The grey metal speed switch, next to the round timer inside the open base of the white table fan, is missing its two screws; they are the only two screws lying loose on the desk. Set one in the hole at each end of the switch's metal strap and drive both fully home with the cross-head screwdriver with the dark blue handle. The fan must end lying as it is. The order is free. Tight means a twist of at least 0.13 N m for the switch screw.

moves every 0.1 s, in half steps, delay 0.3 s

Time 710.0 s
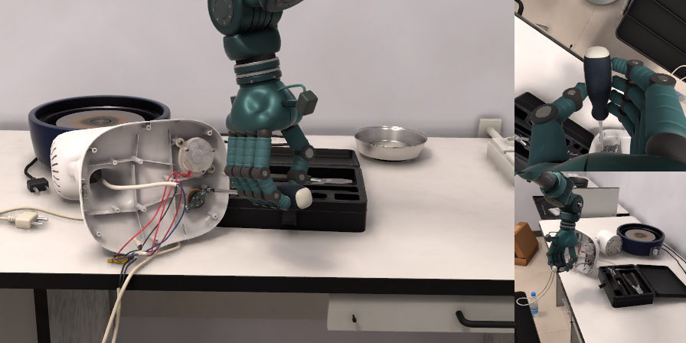C519 R507591504525596490421514441024t500477645i535519646m512519646r488518646l465516646

R495504496521492469500
R495504495521490470500
R495504495520490472500
R497504497514494481500
R498504499507498491500
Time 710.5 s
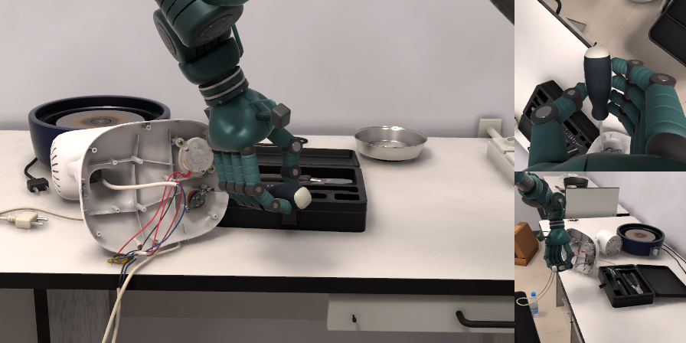C519 R507591504549587509433544440024t500477645i535519646m512519646r488518646l465516646

hold
hold
R501500502
hold
R499500502
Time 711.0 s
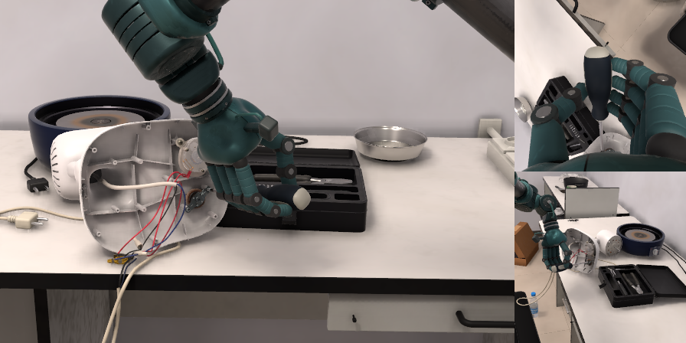C519 R506591503555582516439553442024t500477645i535519646m512519646r488518646l465516646

R499500502
R499500502
R499500504
hold
hold
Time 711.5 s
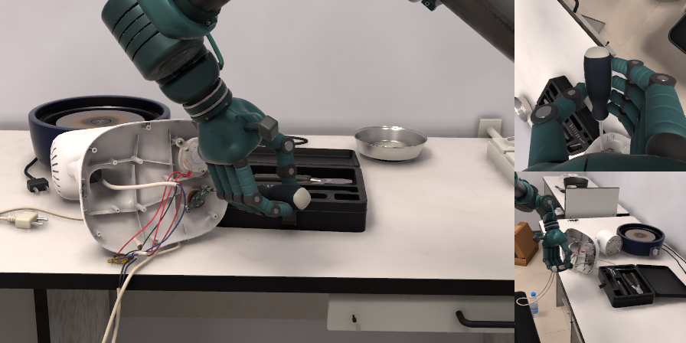C519 R506592504556582516439553442024t500477645i535519646m512519646r488518646l465516646

hold
hold
R499500502
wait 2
R499500502497502503500
R499500502496502507500
R499500504492504512500
R499498502490504514500
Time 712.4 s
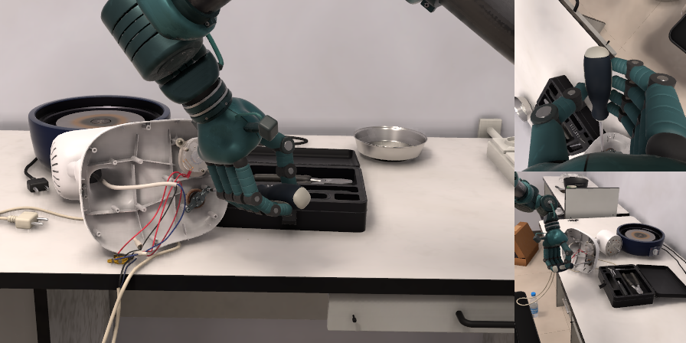C519 R506592504555583514438551441024t500477645i535519646m512519646r488518646l465516646

R501498504489504516500
R501498504489504516500
R501498504487506517500
R501498504486506519500
R503496505486506521500
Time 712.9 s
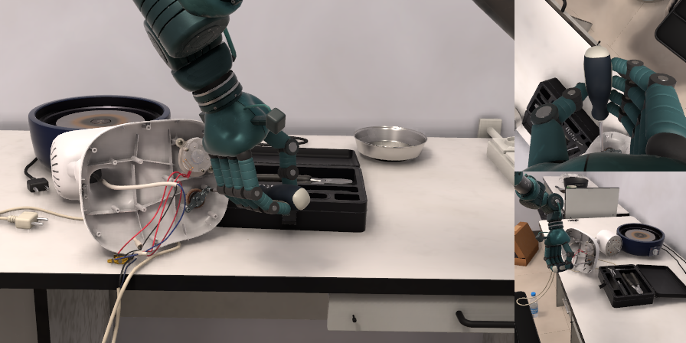C519 R506592505545589506430539440024t500477645i535519646m512519646r488518646l465516646

R501498504485506523500
R501498504483506522500
R503498505483506522500
R503498505485506523500
R503498505486506521500
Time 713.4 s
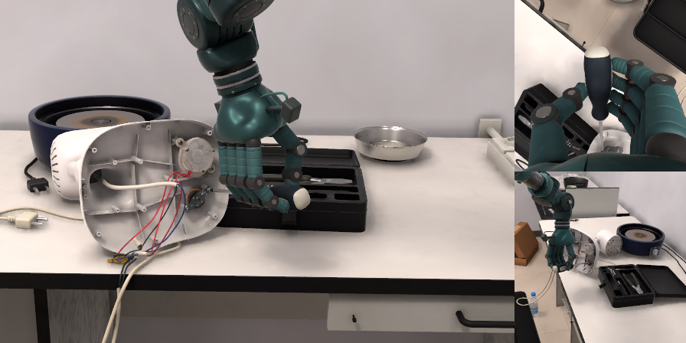C519 R507592505529595492422518440024t500477645i535519646m512519646r488518646l465516646

R501498504486506521500
R503498505484506520500
R503500505483506522500
R503500505485506523500
R503500505485508523500
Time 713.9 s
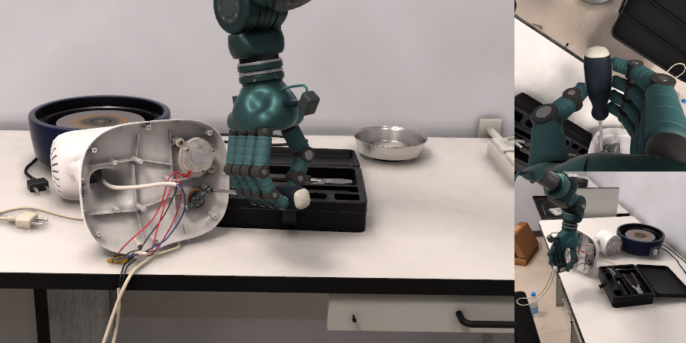C519 R507591505511597479418497443024t500477645i535519646m512519646r488518646l465516646

R503498505484508520500
R503500505484506520500
R503500505486506521500
R503502503485506523500
R501502502485506523500
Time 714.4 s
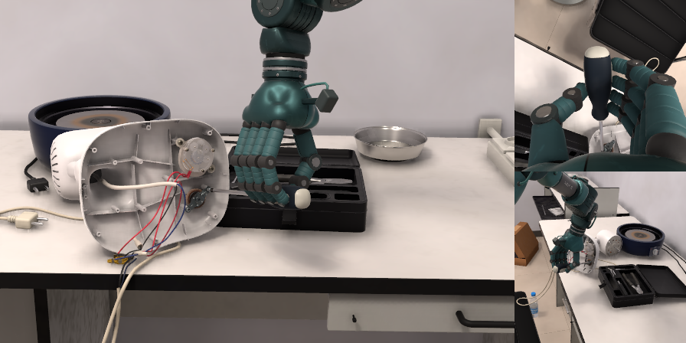C519 R508591506492594467417475449024t500477645i535519646m512519646r488518646l465516646

R503502505484506520500
R503500505484506520500
R503502505486506521500
R501502502485506523500
R501504502483506522500
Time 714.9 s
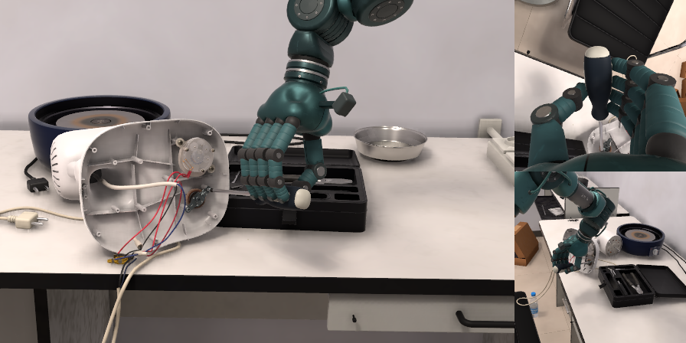C519 R508591506476587457421457457024t500477645i535519646m512519646r488518646l465516646

R503502505484506520500
R503502505486506521500
R501502502486508521500
R501504502486508521500
R501504502485506523500
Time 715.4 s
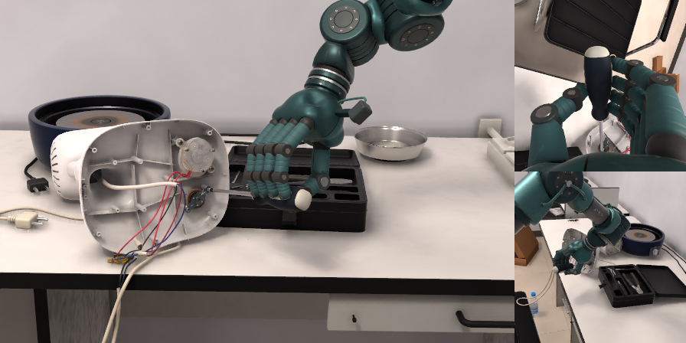C519 R508592506459575449428439467024t500477645i535519646m512519646r488518646l465516646

R503504505483506522500
R501502504484506520500
R501504502486506521500
R501504502486506521500
R501504502486506521500
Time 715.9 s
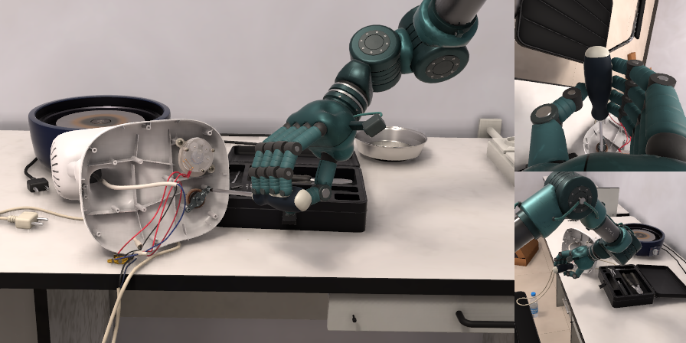C519 R509592506444560442439423480024t500477645i535519646m512519646r488518646l465516646

R501504502486506521500
R501502502490504514500
hold
R498500501
hold
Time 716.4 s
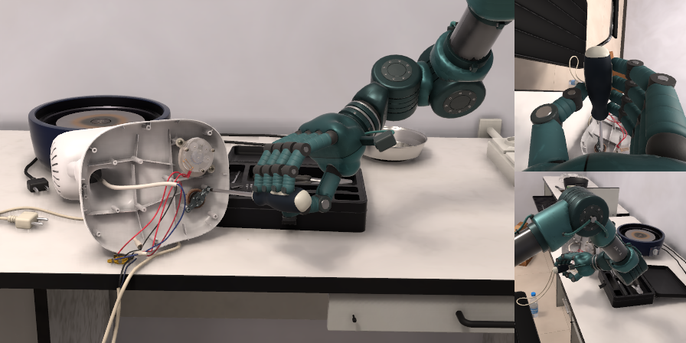C519 R509593506433544440451413492024t500477645i535519646m512519646r488518646l465516646

hold
hold
R500500500
R501500496
hold
R501498496501500498500
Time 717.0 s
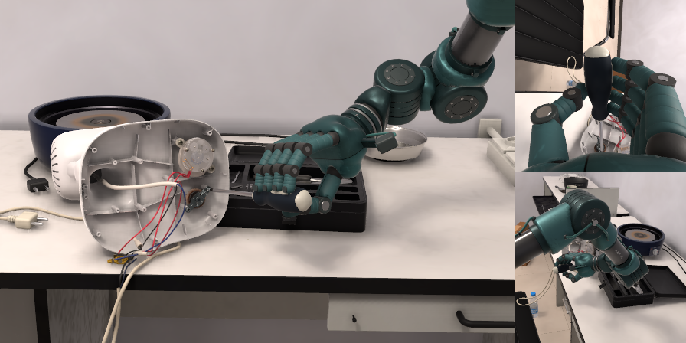C519 R509593506433543440452413492024t500476645i535519646m512519646r488518646l465516646

R501498498509496490500
R499496498516492480500
R497494497520492472500
R496494499521492470500
R496494499521492470500
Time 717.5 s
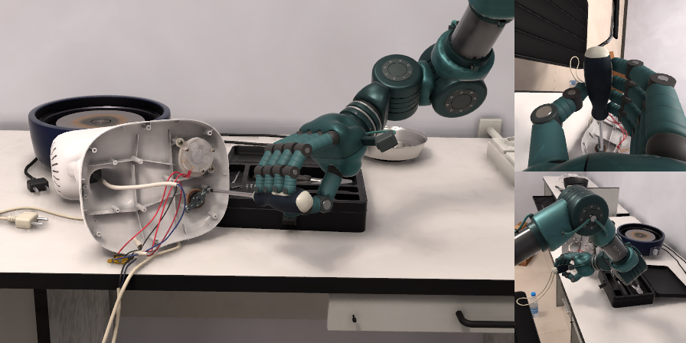C519 R509593506438551440446417486024t500476645i535519646m512519646r488518646l465516646

R496494499521492470500
R494494498523492471500
R494496498522492473500
R497496497521490470500
R497496497521490470500
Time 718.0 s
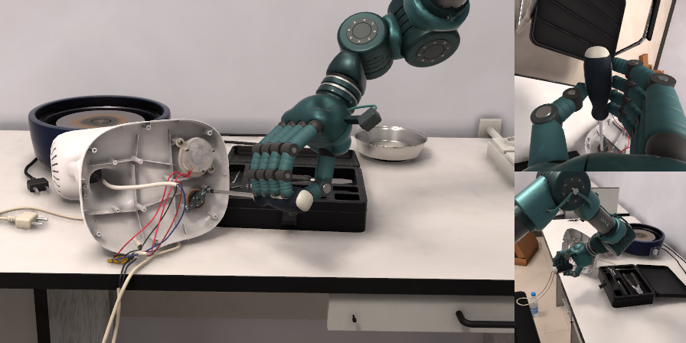C519 R509592505460577449427440467024t500477645i535519646m512519646r488518646l465516646

R494496498523492471500
R495496496523492471500
R495496496523492471500
R495498496521492470500
R493498496521492470500
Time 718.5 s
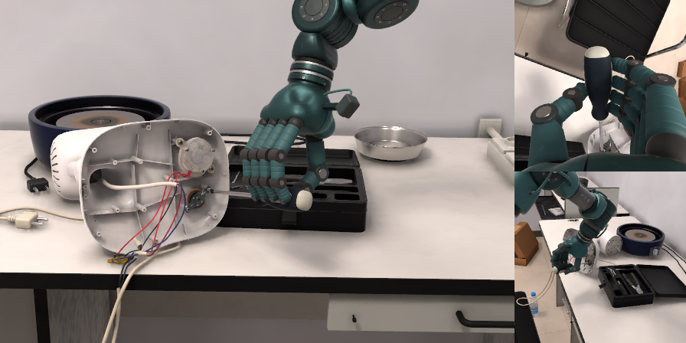C519 R508591505483591461419465453024t500477645i535519646m512519646r488518646l465516646

R493498496523490471500
R495498496523490471500
R495500496523492471500
R493500496521492470500
R493500496521490470500
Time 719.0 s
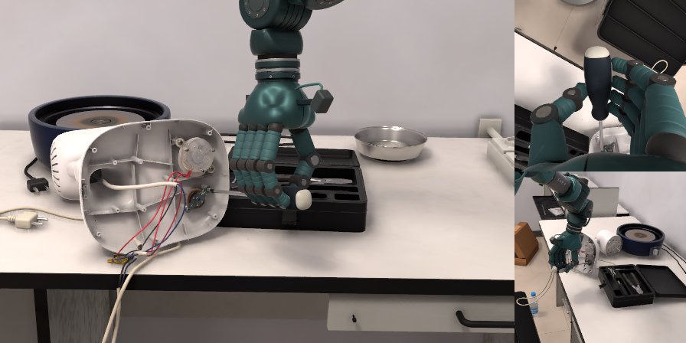C519 R508591504510597478418496443024t500477645i535519646m512519646r488518646l465516646

R494502498523490471500
R495504496523492471500
R495504496523492471500
R495504496521490469500
R495504496521490469500
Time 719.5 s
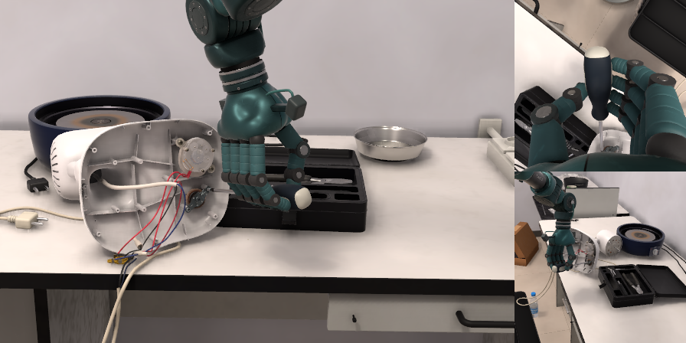C519 R507591504537593500426529440024t500477645i535519646m512519646r488518646l465516646

R493504494520492472500
R497502497514494481500
hold
hold
R500502500
